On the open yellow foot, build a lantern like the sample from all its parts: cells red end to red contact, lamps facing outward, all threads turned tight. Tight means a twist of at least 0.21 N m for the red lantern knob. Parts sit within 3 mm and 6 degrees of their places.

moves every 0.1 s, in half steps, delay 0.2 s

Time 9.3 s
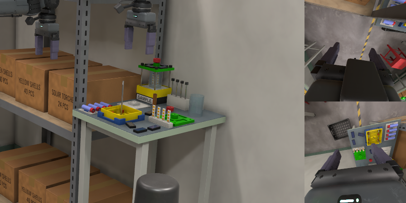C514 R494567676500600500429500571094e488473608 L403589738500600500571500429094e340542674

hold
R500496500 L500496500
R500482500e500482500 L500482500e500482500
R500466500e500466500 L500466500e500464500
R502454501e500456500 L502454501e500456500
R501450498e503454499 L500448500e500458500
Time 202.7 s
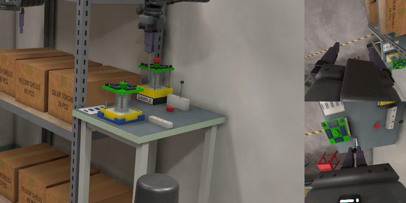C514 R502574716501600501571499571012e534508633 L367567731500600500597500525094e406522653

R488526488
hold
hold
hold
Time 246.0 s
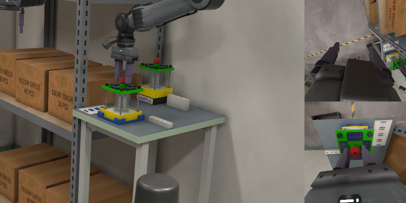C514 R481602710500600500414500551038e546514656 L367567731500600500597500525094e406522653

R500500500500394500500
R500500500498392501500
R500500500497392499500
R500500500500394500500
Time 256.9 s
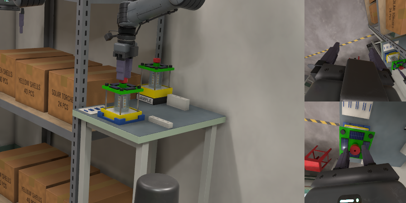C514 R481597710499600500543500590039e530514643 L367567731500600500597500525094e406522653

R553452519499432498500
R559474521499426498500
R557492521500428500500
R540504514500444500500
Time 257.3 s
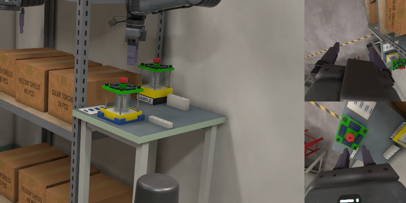C514 R490584713500600500506500600039e542511643 L367567731500600500597500525094e406522653

R521508507500462500500
R511506504500480500500
hold
hold
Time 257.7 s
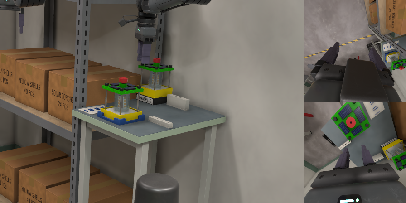C514 R499583717499600500463500593039e534509636 L367567731500600500597500525094e406522653

hold
hold
hold
hold
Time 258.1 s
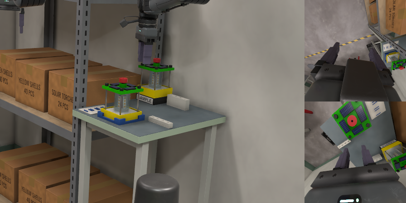C514 R499584717500600500461500592039e533509635 L367567731500600500597500525094e406522653

hold
hold
hold
hold
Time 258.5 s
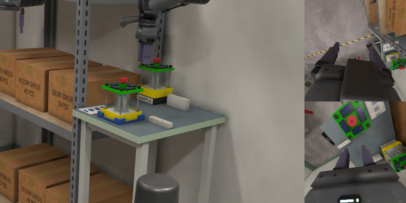C514 R499584717500600500461500592039e534509635 L367567731500600500597500525094e406522653

hold
hold
hold
hold
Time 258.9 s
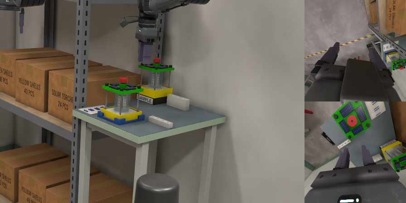C514 R499584717500600500461500592039e534509635 L367567731500600500597500525094e406522653

done
